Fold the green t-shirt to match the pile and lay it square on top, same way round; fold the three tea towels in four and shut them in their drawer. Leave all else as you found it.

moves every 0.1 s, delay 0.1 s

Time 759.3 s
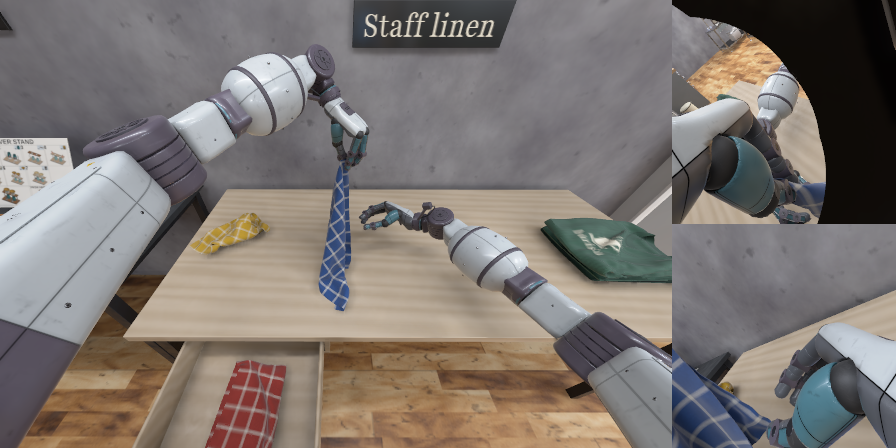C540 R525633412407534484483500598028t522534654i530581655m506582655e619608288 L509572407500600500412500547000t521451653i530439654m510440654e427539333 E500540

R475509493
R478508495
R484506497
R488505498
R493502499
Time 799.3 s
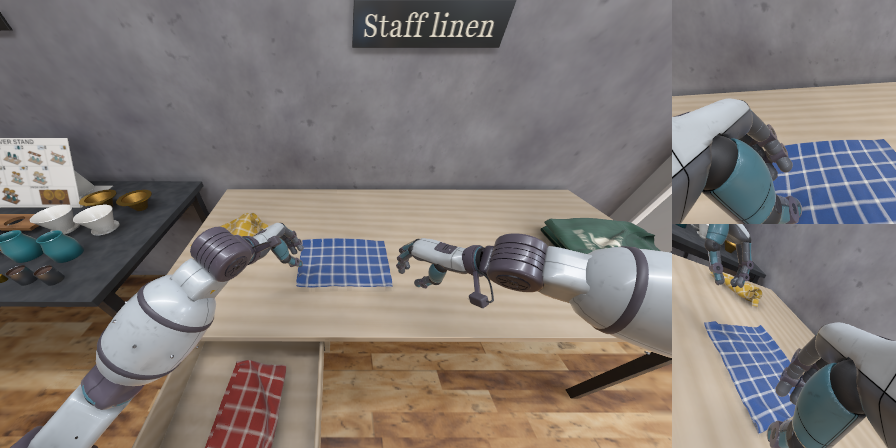C540 R551625347484597520438474574032t521532653i530584654m506585654e666560247 L472623364553583514520504402032t522468654i530416655m505415655e380634253 E500540

L516501513489489483500e504497515
L516501513488489483500e504496515
L515501514487488483500e505496516
L516500515486487482500e505495518
L516502515485486482500e505495518
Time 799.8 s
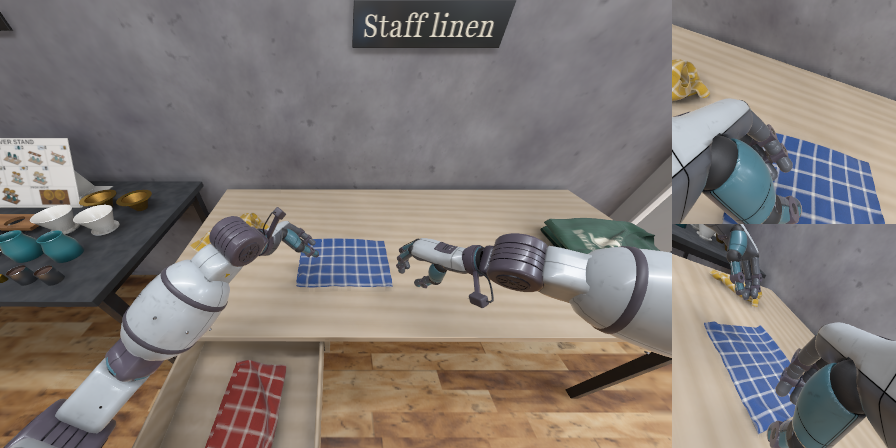C540 R551625347484597520438474574032t521532653i530584654m506585654e666560247 L482623371575565511537472412032t522468654i530416655m505415655e382632262 E500540

L515501516484486483500e506494519
L515500517484485483500e506492519
L515501517483484483500e506492519
L513501517482483484500e506491520
L512501517481483484500e506491521
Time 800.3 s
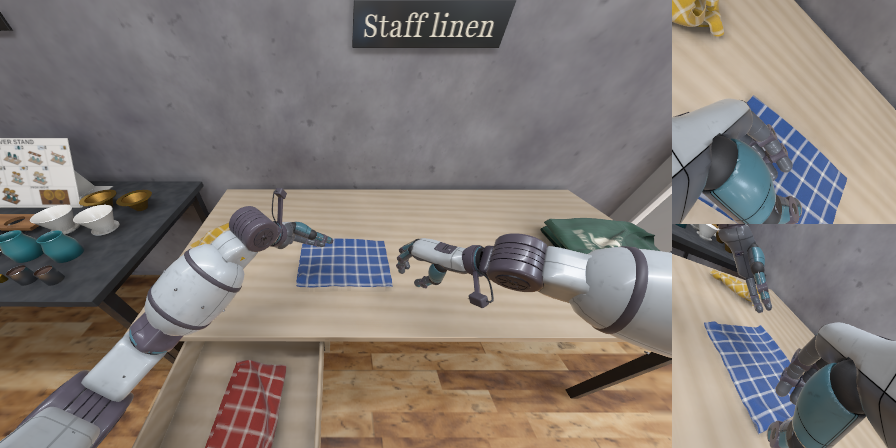C540 R551625347484597520438474574032t521532653i530584654m506585654e666560247 L491623380589542518544434439032t522468654i530416655m505415655e386628273 E500540

L512502518481483485500e506490521
L511503518481482485500e506489521
L511502518480481486500e506488521
L509503517479481487500e507487521
L508503517479480487500e507486521
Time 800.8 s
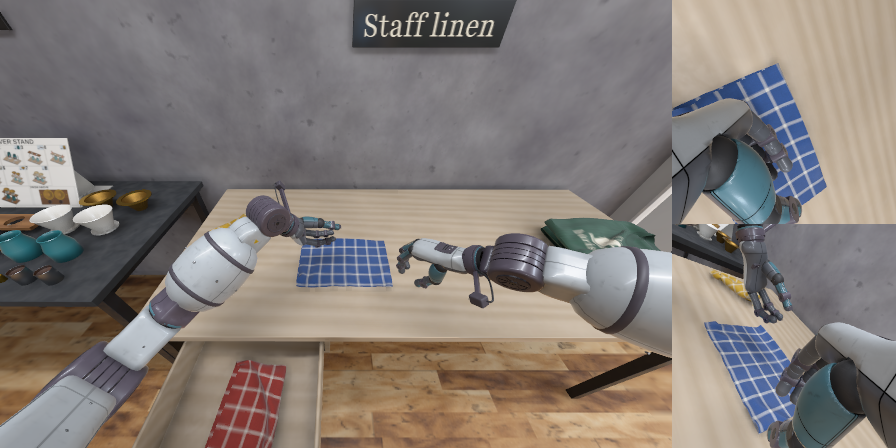C540 R551625347484597520438474574032t521532653i530584654m506585654e666560247 L497623391589526536534408483032t522468654i530416655m505415655e389622283 E500540

L508505516478480488500e507486520
L507505515478479489500e507486521
L506503515478479490500e507485521
L505505514478479491500e507484520
L504504513478479491500e507483520
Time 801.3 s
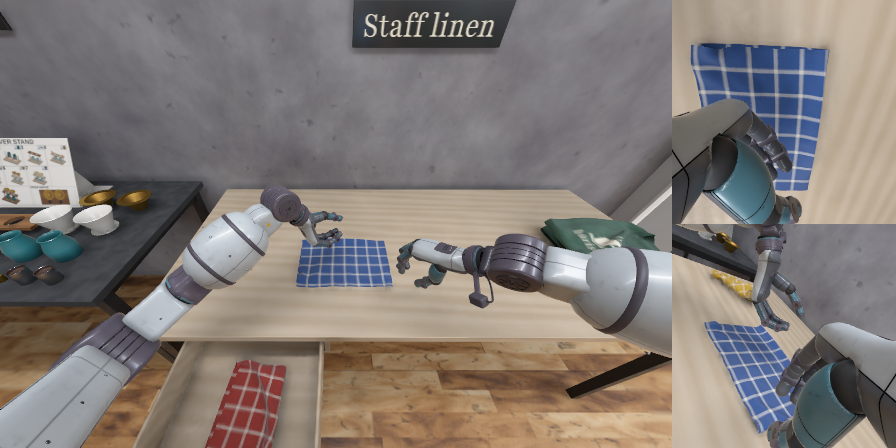C540 R551625347484597520438474574032t521532653i530584654m506585654e666560247 L500626400576528558511406531032t522468654i530416655m505415655e393615294 E500540

L503504511478479492500e506483519
L503504510478478493500e507484519
L503502510478478493500e507483518
L503503508478478493500e507482517
L501502507478479494500e507482516
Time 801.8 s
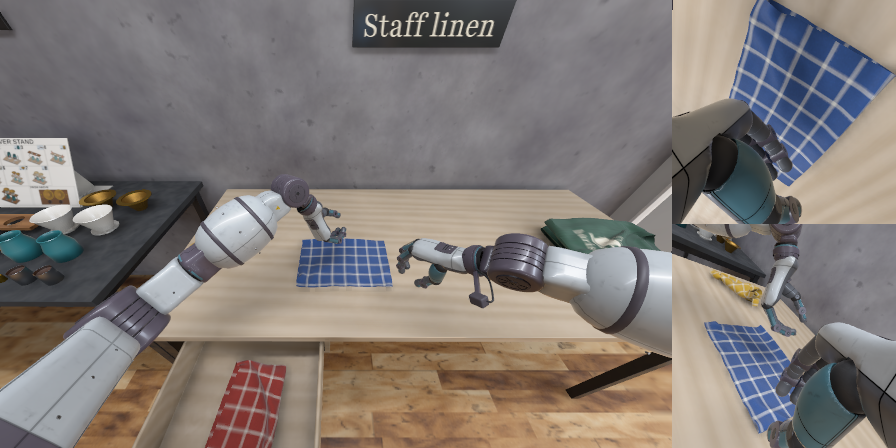C540 R551625347484597520438474574032t521532653i530584654m506585654e666560247 L501628406554545571477427564032t522468654i530416655m505415655e397606303 E500540

L500501506479479495500e507482516
L501500505480479496500e507482515
R500500500 L502498505480479496500e507482515
L501497504480479497500e507483514
L500497503481479497500e506483513
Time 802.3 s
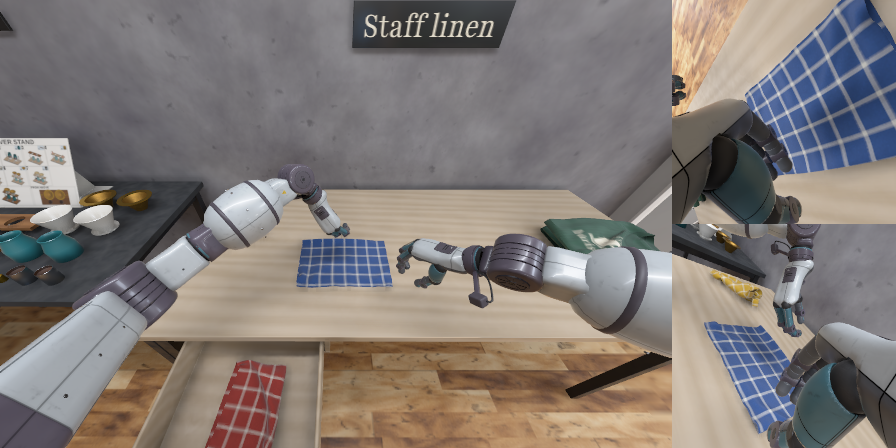C540 R551626347484597520438474574032t521532653i530584654m506585654e666560247 L501629408531569566445456571032t522468654i530416655m505415655e400597311 E500540

L500495503482480497500e505482512
L500494502482481498500e505483511
L501494502483481498500e506484511
L501493503484481498500e505485510
L501492502485482498500e505485509
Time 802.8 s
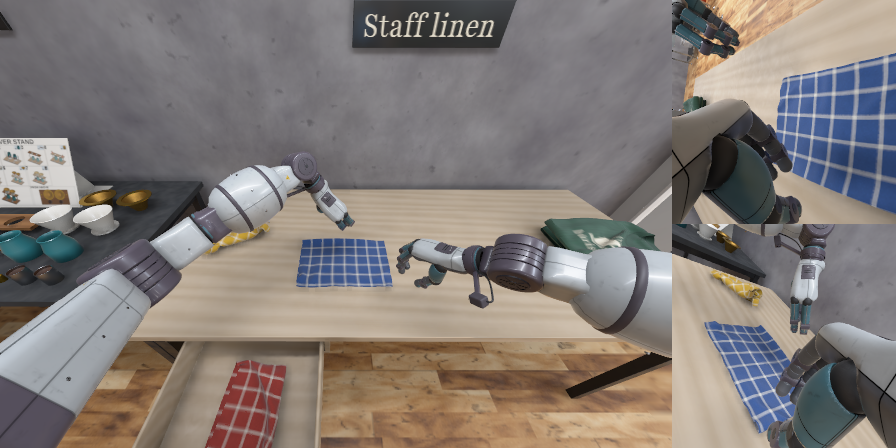C540 R551625347484597520438474574032t521532653i530584654m506585654e666560247 L500627409512587548419481556032t522468654i530416655m505415655e403587317 E500540

L501492501485483499500e505486508
L501491502486484499500e505485508
L501492502487485499500e504487507
L501491502488486499500e503487506
L501491502489486499500e503488505
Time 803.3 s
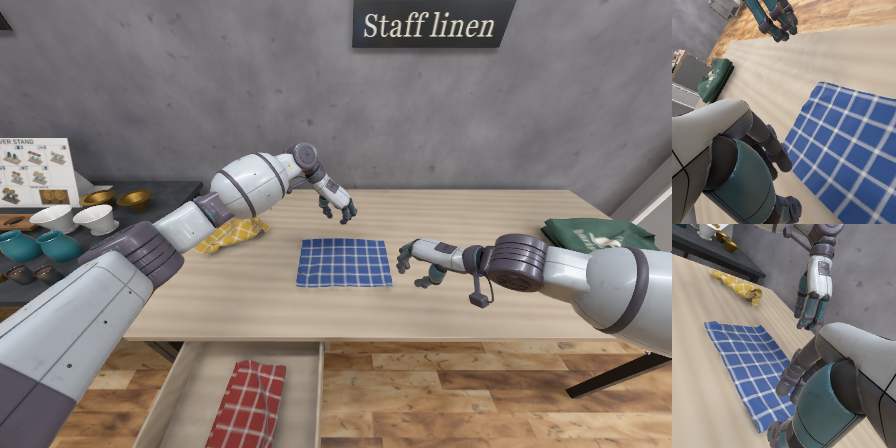C540 R551625347484597520438474574032t521532653i530584654m506585654e666560247 L500623409503596526406494533032t522468654i530416655m505415655e406580321 E500540

L501491502490487499500e503489504
L501491502491488499500e503490504
L501492502492490499500e502491504
L501493502492491500500e502492504
L501493502493491500500e502493503
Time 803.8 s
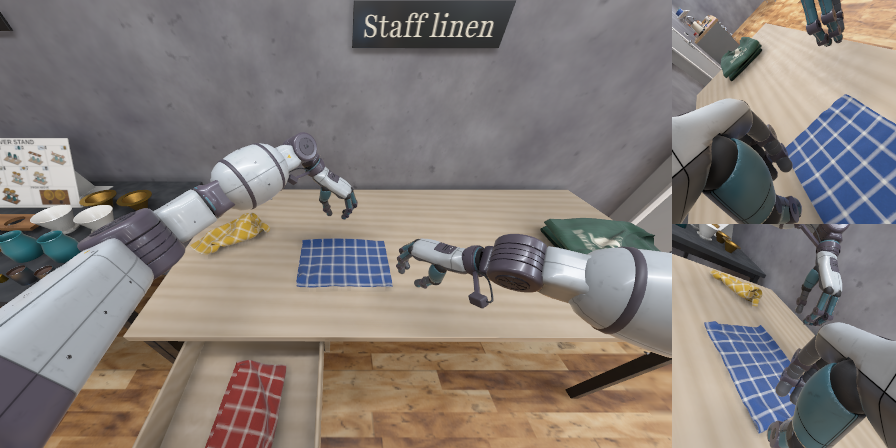C540 R551625347484597520438474574032t521532653i530584654m506585654e666560247 L501618409500600510401499512032t522468654i530416655m505415655e407574324 E500540

L501494501494492500500e501494502
L500494501496494499500e501494502
L500496501496495499500e501496501
L500496502497496500500e501496501
L501499501498498500500e501498501
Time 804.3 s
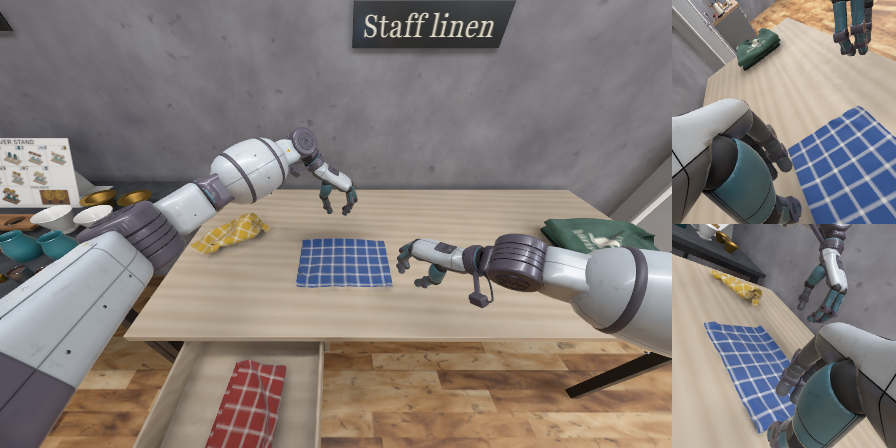C540 R551626347484597520438474574032t521532653i530584654m506585654e666560247 L501616409500600501400500501032t522468654i530416655m505415655e408572325 E500540

L501499500499499500500
L500499500
hold
hold
hold
R494500503500497499500t501496500i500504500m500503500 L501502500t500503500i500497500m500498500
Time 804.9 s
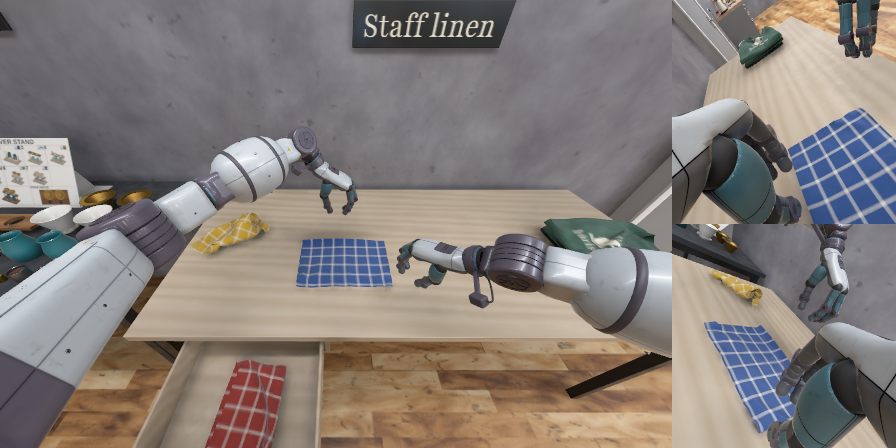C540 R551625347484597520438474574032t521532653i530584654m506585654e666560247 L501615409500600500400500500032t522468654i530416655m505415655e408571325 E500540

R488501507499494499500t501493500i500507500m500506500 L501504500t500507500i500494500m500494500
R481501511498492498500t500490500i500510500m500509500 L502507501t500510500i500491500m500491500
R477502514498490497500t500489500i500510500m500511500 L502509502t500511500i500490500m500490500
R474502516498487496500t500489500i500511500m500511500e485505537 L503511502t500511500i500489500m500489500
R473503516498486496500t500489500i500511500m500511500e482502540 L503512501t500511500i500489500m500489500
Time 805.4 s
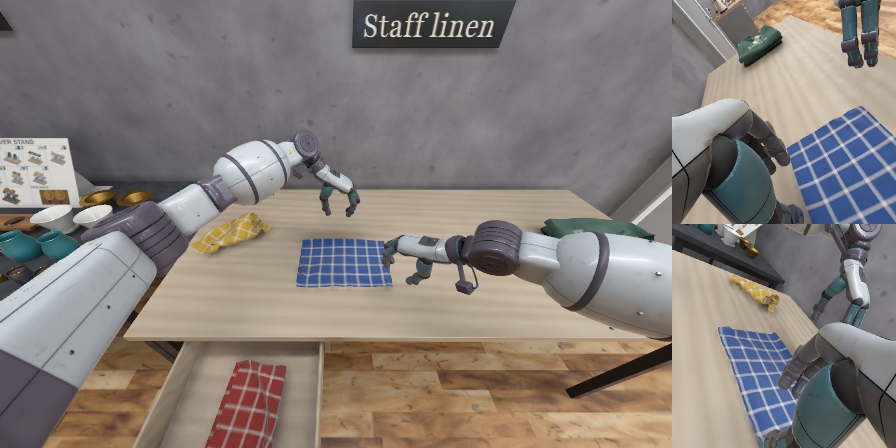C540 R541626352485598514425479563059t521518653i530598655m506598655e661563261 L502619410500600500400500500058t521481654i530403655m505403655e410573325 E500540

R473503516498486496500t500491500i500508500m500508500e481504538 L503513501t500509500i500491500m500491500
R474504515498487497500e479506536 L503513501
R476505515497487497500i500502500 L503514500
R477507514497486496500 L503515500
R478507514498486496500 L502516501
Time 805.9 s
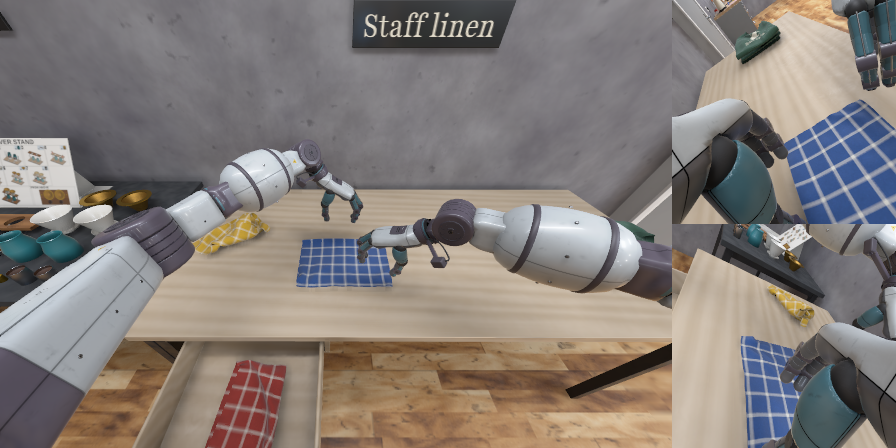C540 R528629360490599507410488543076t521510653i530606655m506606654e649566281 L504627410500600500400500500075t521490654i530394655m505394655e412576325 E500540

R479508514498487496500 L502516501
R480509513498487496500 L502516501
R480509512498487497500 L502517500
R481509512498488497500 L502518500
R483511511499489497500e476504523 L502518500
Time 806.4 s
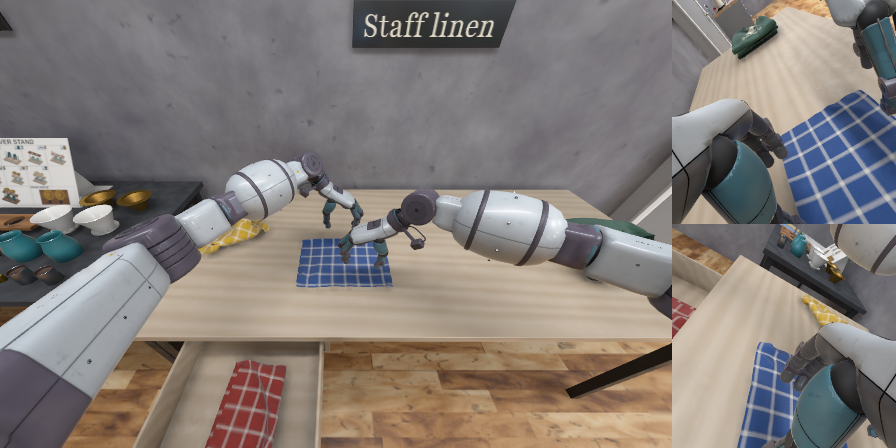C540 R517634367495600501402495520076t521510653i530606655m506606654e636570296 L505636410500600500400500500075t521490654i530394655m505394655e414580324 E500540

R484516511499491498500e478505519 L502519500
R485520510500493499500 L502520500
R487525509500494499500 L502522500
R488526509500494498500 L502523500
R489526508500495498500 L501521500
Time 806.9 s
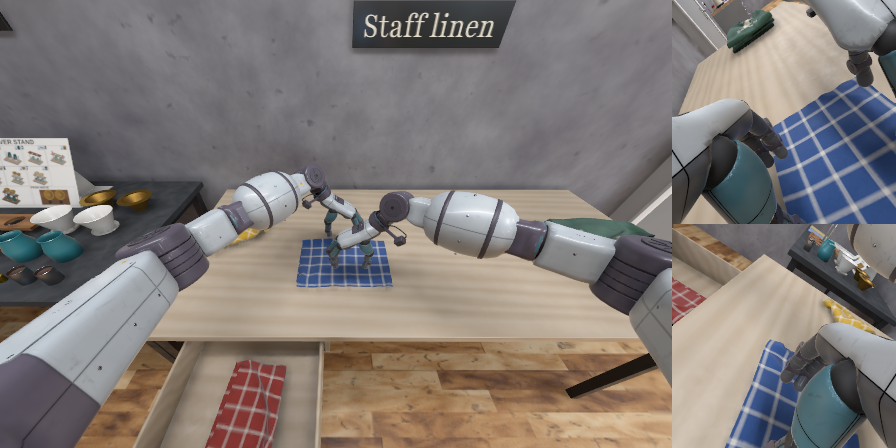C540 R509645372499600500400499506076t521510653i530606655m506606654e624576305 L506647411500600500400500500075t521490654i530394655m505394655e417585323 E500540

R491524507501496499500 L501518500
R494519505501496500500e489507506 L501514499
R497513503500497500500e492504505 L501510499
R499506502 L500505500
R499502500
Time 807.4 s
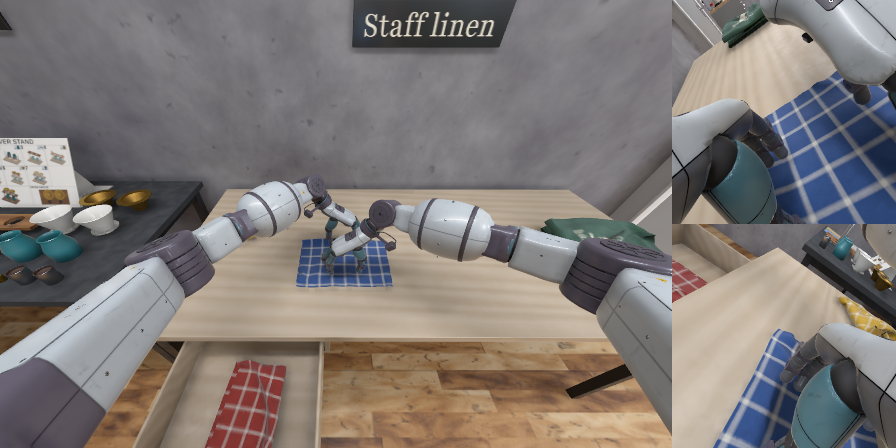C540 R507654375500600499400500500076t521510653i530606655m506606655e618579308 L506654410500600500400500500075t521490654i530394655m505394655e419588322 E500540

hold
hold
R500501500
R500504500 L500504500
R500508500500500501500 L500508500
R500510500 L500510500
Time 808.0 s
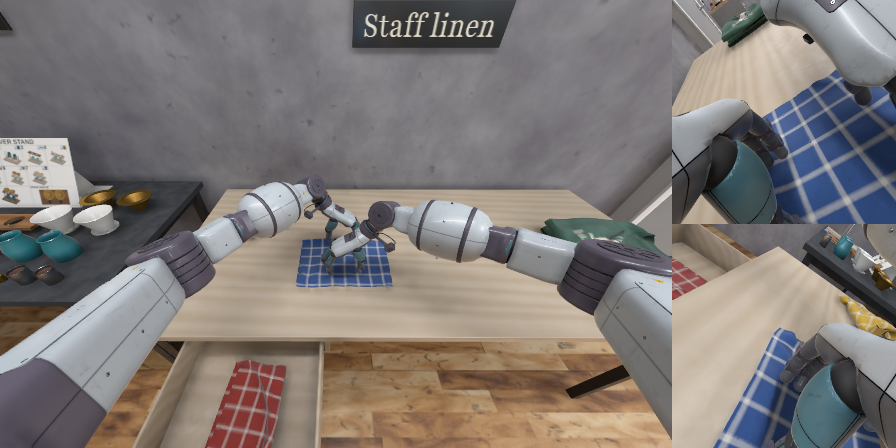C540 R506656375499600500400499500076t521510653i530606655m506606654e618581308 L506656410500600500400500500075t521490654i530394655m505394655e419589322 E500540

R501509500 L500508500
R500506500 L500506500
R500505500 L500505500
R500506500 L500506500
Lm501499500
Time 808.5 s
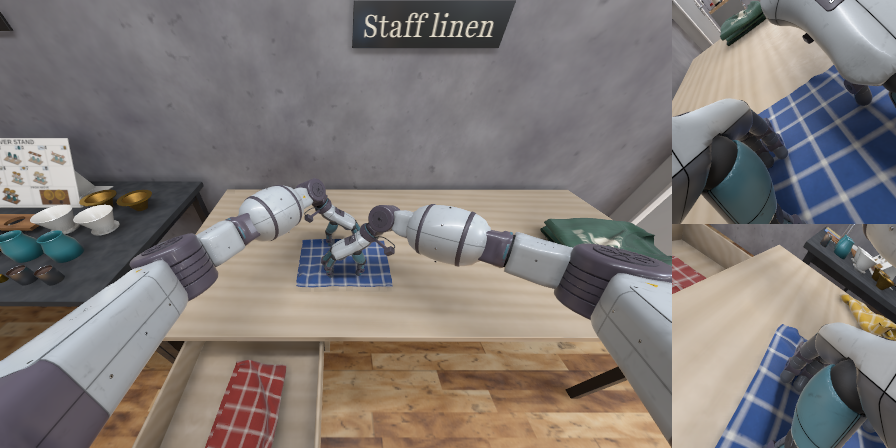C540 R506658375499600500400499500076t521509653i530606655m506606654e617582308 L507658411501600500400501500075t521490654i530394655m505394654e420590322 E500540

R501505500m499501500
hold
Rt500501501 Lt500500499
Rm500501501
Lm500498501
Rt501501500
Rt501500500i500499500m500500501
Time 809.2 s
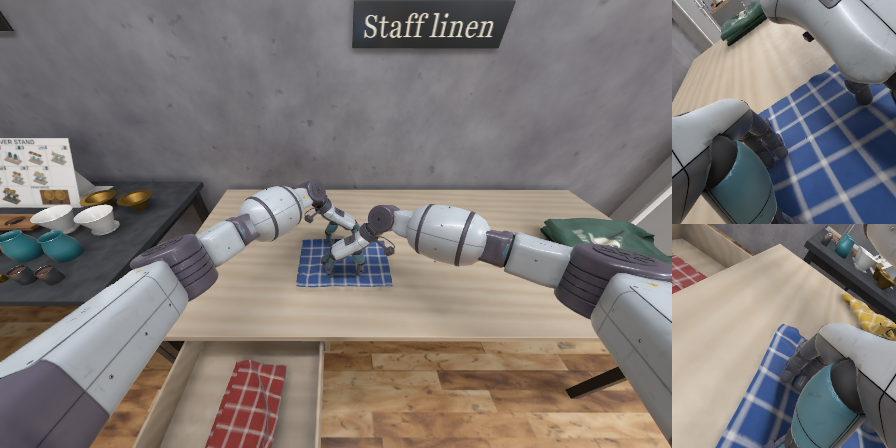C540 R506658375499600500400499500076t521510654i530606655m506606654e617582308 L507658411501600500400501500076t521491653i530394655m506394654e420590322 E500540

R500504500t501505500i500495500m500498500
Rt501511500i500492500m500496500
Ri500493500m500496500 Lt500499501m501498502
Rt501508500m500496500
Ri500498500m500496500
